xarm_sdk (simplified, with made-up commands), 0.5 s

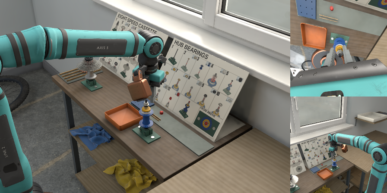R 579 -26 166, 0 0 -100, 47 -88 0, 25. Camera -57 -913 873, 48 69 -54, 82 -58 0
arm.set_servo_cartesian([579.2, -26.0, 165.6, 179.9, 0.1, 28.3])
arm.set_gripper_position(197)

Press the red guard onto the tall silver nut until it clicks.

arm.set_servo_cartesian([671.2, 23.5, 93.3, 180.2, -0.1, 52.7])
